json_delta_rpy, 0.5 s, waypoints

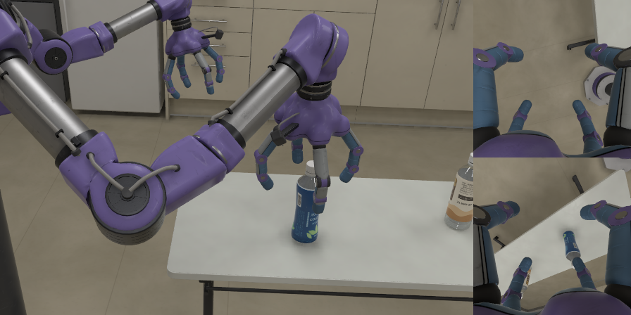R 528 -520 317, 7 2 -100, 45 89 5, 137, tips 0 -83 179, 74 0 179, 0 74 179, -74 0 179. L 735 211 192, 14 -25 -96, -8 -97 24, 139, tips 0 83 179, 75 0 179, 0 -75 179, -75 0 179. Camera -117 -1163 883, 51 69 -51, 82 -58 4

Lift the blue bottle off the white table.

{"right": {"position": {"x": 31.2, "y": 27.0, "z": -10.0}, "rotation": {"roll": 0.0, "pitch": -0.2, "yaw": 0.2}, "grip": 0.51, "thumb": {"thumb_x": 0.0, "thumb_y": 19.4, "thumb_z": 0.0}, "index": {"index_x": -22.6, "index_y": 0.0, "index_z": 0.0}, "middle": {"middle_x": 0.0, "middle_y": -22.6, "middle_z": 0.0}, "ring": {"ring_x": 22.6, "ring_y": 0.0, "ring_z": 0.0}}, "left": {"position": {"x": -3.8, "y": -40.1, "z": 0.0}, "rotation": {"roll": -11.5, "pitch": -7.1, "yaw": -2.2}, "grip": 0.62, "thumb": {"thumb_x": 0.0, "thumb_y": -9.7, "thumb_z": 0.0}, "index": {"index_x": -3.8, "index_y": 0.0, "index_z": 0.0}, "middle": {"middle_x": 0.0, "middle_y": 3.8, "middle_z": 0.0}, "ring": {"ring_x": 3.8, "ring_y": 0.0, "ring_z": 0.0}}}
